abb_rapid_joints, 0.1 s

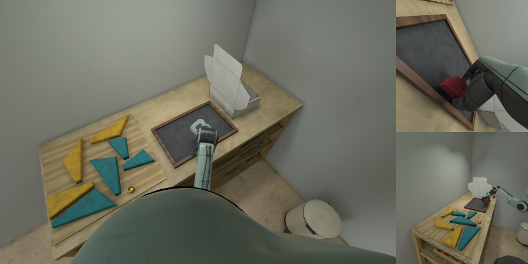R joints 22 6 105 9 -68 -50, 601 -192 71, 14 -40 -90, 95 32 0, 35, tips 18 19 148, 19 91 150, 8 54 75, -13 51 67. Torso joints 747. Base. Camera 100 -19 857, 56 -15 -82, -27 -96 0
MoveAbsJ [22.3,5.5,105.5,8.5,-68.0,-49.5], vmax, fine, tool0;
g_MoveTo 34.8;
Set_thumb [18.1,18.8,148.3];
Set_index [19.4,91.2,149.7];
Set_middle [7.9,54.2,75.3];
Set_ring [-13.4,51.4,67.4];
Set_torso [746.8];
Set_base [0.0,0.0,0.0];

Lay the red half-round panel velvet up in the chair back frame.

MoveAbsJ [22.3,5.3,104.9,8.6,-67.3,-49.6], vmax, fine, tool0;
g_MoveTo 19.6;
Set_thumb [18.6,32.0,146.5];
Set_index [21.6,78.0,147.8];
Set_middle [7.9,53.4,75.9];
Set_ring [-13.3,51.0,67.6];
Set_base [0.1,0.0,0.0];
